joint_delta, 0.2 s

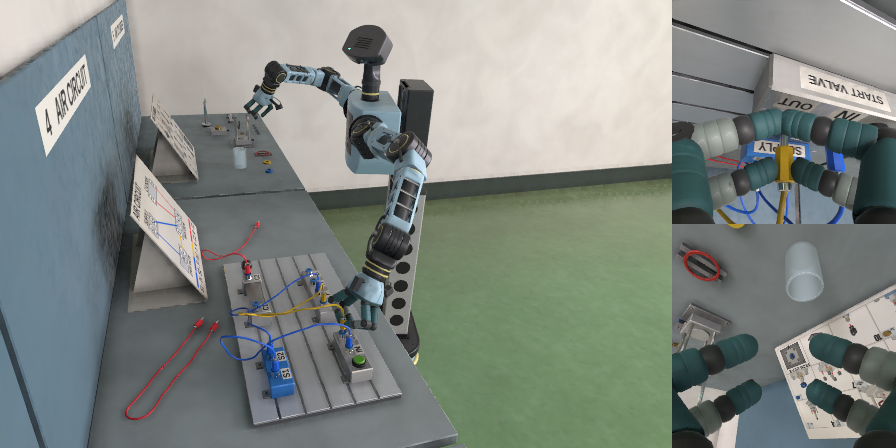R joints 112 70 -94 120 75 -95 -12, 488 -327 1043, 43 -25 -87, 52 86 0, 29, tips 19 -23 109, 19 23 109, -19 23 109, -19 -23 109. L joints 55 114 -101 54 -23 40 40, 169 849 883, 43 34 -83, -61 79 1, 0, tips 19 4 109, 19 -6 110, -19 -11 108, -19 12 107. Torso joints 642. Base. Camera 254 1720 1586, -5 -89 -45, -100 4 4

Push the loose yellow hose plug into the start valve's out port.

R500498500500500499501499t500500500i500500500m500500500r500500500 L523480467481516494484501t500488489i500518482m500516487r500484487 B500500500
